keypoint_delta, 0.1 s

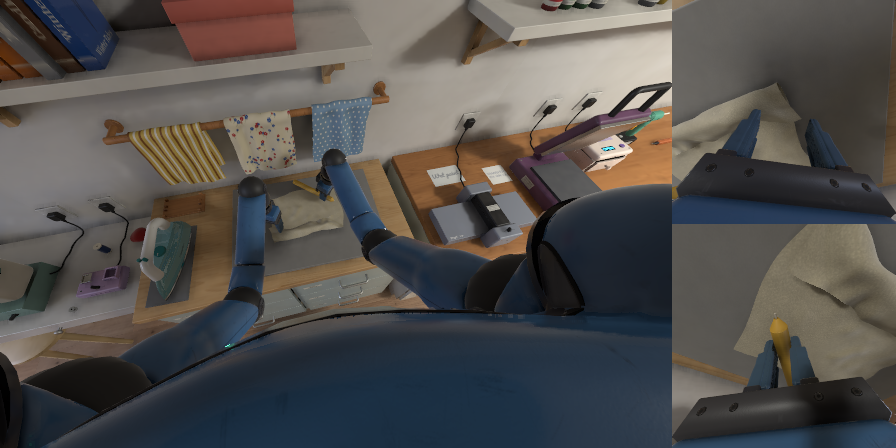R -45 752 544, -17 98 11, -51 0 -86, 21. L -241 744 396, 0 100 0, -96 0 28, 62. Base. Camera 1663, 0 88 48, 100 0 0

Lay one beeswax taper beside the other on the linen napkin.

R501499492488501491501500495 L500499497504501512495500489 B500500500
